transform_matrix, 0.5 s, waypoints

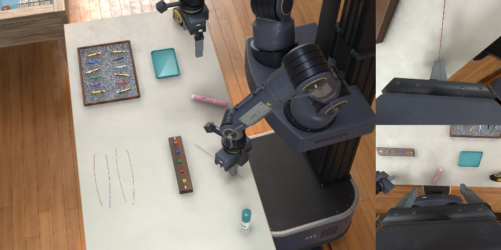R 369 -68 286, 0 0 -100, 0 -100 0, 110. L 345 239 15, -1 3 -100, -88 -48 0, 0. Camera 756 1206 1585, -17 -59 -79, -95 30 -2
right matrix: 1.000 0.000 0.002 0.369 0.000 -1.000 0.002 -0.068 0.002 -0.002 -1.000 0.286; gripper: 0.110
left matrix: 0.475 -0.880 -0.012 0.345 -0.879 -0.475 0.028 0.239 -0.030 -0.003 -1.000 0.015; gripper: 0.000

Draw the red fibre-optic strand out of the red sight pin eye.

right matrix: 1.000 0.000 0.001 0.369 0.000 -1.000 0.001 -0.068 0.001 -0.001 -1.000 0.286
left matrix: 0.475 -0.880 -0.011 0.345 -0.879 -0.475 0.029 0.239 -0.031 -0.004 -1.000 0.015; gripper: 0.019
